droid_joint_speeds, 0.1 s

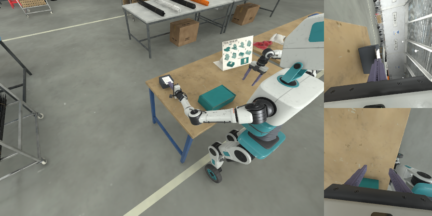R joints 107 80 -104 129 -81 84 -41, 334 -294 926, 0 13 -99, -100 0 0, 84. L joints 54 38 -79 64 -59 -23 42, 764 264 859, 98 -16 -13, 13 -2 99, 0. Torso joints 338. Base. Camera -42 863 1721, 53 -34 -78, -54 -84 -1

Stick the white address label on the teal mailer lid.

[0.01, 0.02, 0.01, 0.03, 0.00, 0.01, 0.01, 0.34, -0.02, 0.14, -0.02, 0.24, 0.16, -0.08, -0.15, 1.00, 0.000, 0.000, 0.000, 0.00]
